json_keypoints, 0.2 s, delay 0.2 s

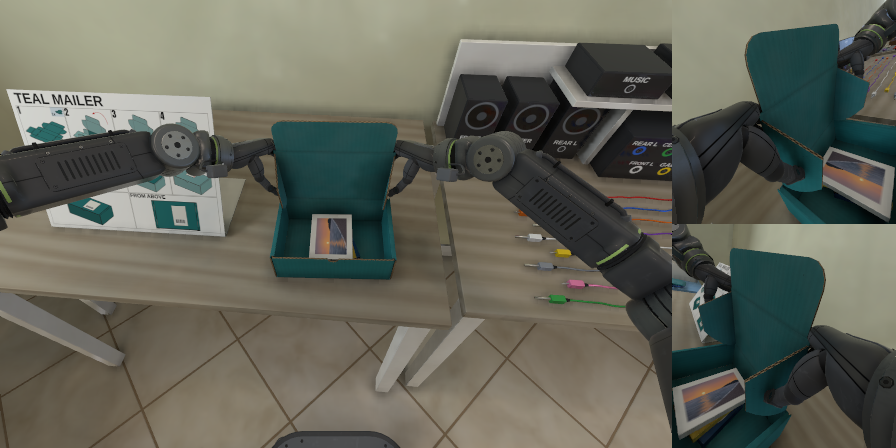R 572 -90 977, -1 54 -84, 82 49 30, 51, tips 11 7 105, 17 71 105, 4 71 105, -10 69 102, -23 69 92. L 577 97 976, -3 -54 -84, -80 52 -30, 54, tips 12 -6 105, 18 -72 105, 3 -72 105, -11 -73 102, -23 -74 92. Base. Head 0 52. Camera 131 0 1401, 61 0 -79, 0 -100 0
{"right": {"points": [572.8, -154.9, 1077.8, 542.8, -107.6, 965.9, 600.8, -73.2, 987.3], "thumb": [11.0, 7.2, 104.8], "index": [17.3, 70.5, 105.3], "middle": [3.7, 70.8, 105.1], "ring": [-10.1, 68.9, 102.3], "little": [-23.1, 69.5, 92.4]}, "left": {"points": [580.6, 162.0, 1077.3, 547.3, 116.7, 965.0, 605.8, 78.1, 987.3], "thumb": [11.7, -6.1, 104.5], "index": [17.9, -72.0, 105.2], "middle": [3.5, -72.4, 105.1], "ring": [-10.8, -72.9, 101.9], "little": [-23.4, -74.0, 91.8]}, "base": [0.0, 0.0, 0.000], "head": [-0.001, 0.906]}

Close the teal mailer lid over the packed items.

{"right": {"points": [536.0, -154.0, 1044.6, 515.8, -100.7, 936.5, 553.7, -78.2, 950.5], "thumb": [12.6, 17.9, 103.7], "index": [17.3, 61.5, 104.3], "middle": [3.7, 64.3, 104.6], "ring": [-10.1, 61.9, 102.3], "little": [-23.2, 64.0, 92.1]}, "left": {"points": [544.5, 163.8, 1044.1, 511.2, 118.2, 932.2, 569.1, 79.9, 954.2], "thumb": [13.0, -6.6, 103.9], "middle": [3.5, -72.7, 105.1], "ring": [-10.9, -72.7, 101.9]}}
